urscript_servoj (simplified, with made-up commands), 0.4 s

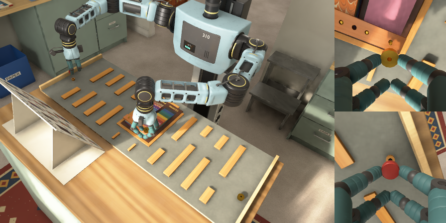R joints 107 72 -110 86 95 -86 128, 485 -451 70, 1 0 -100, -43 -90 0, 18, tips 18 -17 131, 19 18 131, -19 6 127, -19 -6 127. L joints 90 17 -87 67 -91 93 162, 560 73 77, 0 0 -100, -37 93 0, 18, tips 19 16 131, 19 -18 131, -19 -8 128, -19 8 128. Torso joints 655. Base. Camera 1045 509 862, -58 -40 -71, -62 78 6
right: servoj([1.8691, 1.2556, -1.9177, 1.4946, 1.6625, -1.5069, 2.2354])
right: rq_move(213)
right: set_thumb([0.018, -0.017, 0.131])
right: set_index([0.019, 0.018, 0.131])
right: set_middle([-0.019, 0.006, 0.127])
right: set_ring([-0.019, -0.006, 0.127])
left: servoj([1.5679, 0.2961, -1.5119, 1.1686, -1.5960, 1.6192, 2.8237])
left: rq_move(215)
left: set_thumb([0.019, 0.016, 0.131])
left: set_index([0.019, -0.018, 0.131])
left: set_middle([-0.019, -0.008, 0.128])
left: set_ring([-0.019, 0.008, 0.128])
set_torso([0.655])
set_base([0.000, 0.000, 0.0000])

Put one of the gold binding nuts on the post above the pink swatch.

right: servoj([1.8836, 1.2525, -1.9038, 1.4889, 1.6661, -1.5386, 2.2339])
right: rq_move(247)
right: set_thumb([0.018, -0.006, 0.127])
right: set_index([0.019, 0.000, 0.124])
right: set_middle([-0.019, 0.001, 0.125])
right: set_ring([-0.019, -0.002, 0.125])
left: rq_move(249)
left: set_thumb([0.019, 0.010, 0.129])
left: set_index([0.019, -0.007, 0.128])
set_base([0.000, 0.000, 0.0003])
